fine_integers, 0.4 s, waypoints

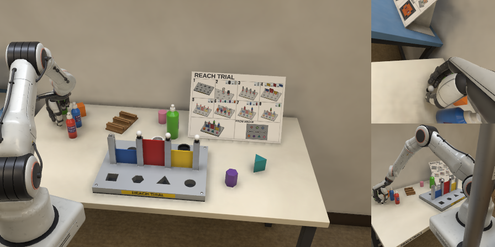R 708 360 790, 0 0 -100, 61 79 0, 26, tips 22 41 176, 34 90 178, 9 87 178, -14 57 94, -30 56 84. Base. Camera -477 -625 1736, 80 24 -56, 30 -95 2
70795,36032,79038,10096,29713,62,2617,2155,4088,17637,3394,8951,17787,919,8718,17784,-1383,5688,9418,-3018,5555,8436,0,0,0

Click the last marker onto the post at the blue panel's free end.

70786,36073,78954,10095,29706,73,1220,2167,4757,17636,3397,8121,17794,911,7899,17789,-1388,5692,9352,-2985,5551,8446,0,-2,0
